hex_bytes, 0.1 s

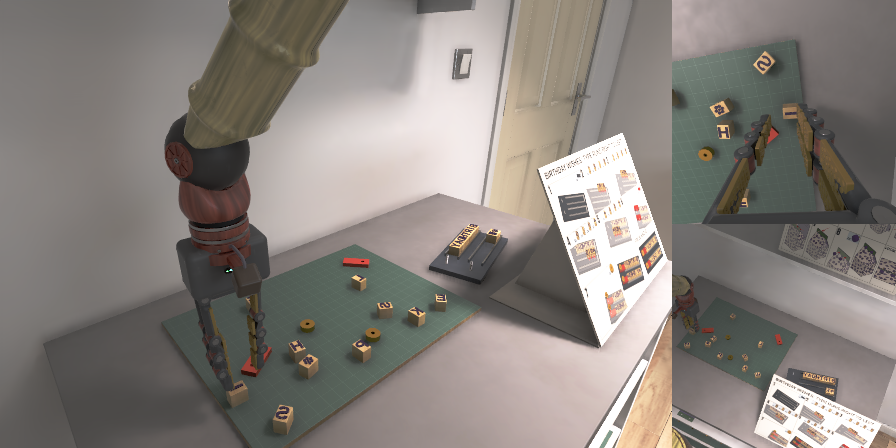R -128 374 409, 1 100 1, -84 1 -55, 34. Base. Camera 445, 0 40 91, 100 1 0

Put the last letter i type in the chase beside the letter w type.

80B8258027FF7FE7EEBEE800800800
